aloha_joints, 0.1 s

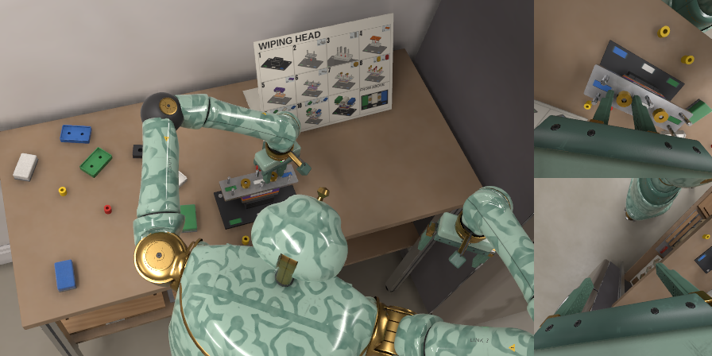R joints 20 134 7 131 163 -91 60, 300 -323 307, 0 0 -100, 0 100 0, 110. L joints 114 26 -115 102 125 -83 145, 470 109 107, 0 0 -100, -78 63 0, 32. Torso joints 322. Base. Camera -357 3 1506, 50 7 -86, 30 -95 9
[1.984, 0.458, -2.011, 1.778, 2.180, -1.445, 2.534, 0.29, 0.344, 2.344, 0.118, 2.292, 2.852, -1.593, 1.053, 1.00, 0.322, 0.000, 0.000, 0.000]

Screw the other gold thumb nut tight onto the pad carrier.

[1.955, 0.469, -1.976, 1.773, 2.171, -1.481, 2.357, 0.00, 0.341, 2.343, 0.118, 2.290, 2.851, -1.592, 1.052, 1.00, 0.322, 0.000, 0.000, 0.000]
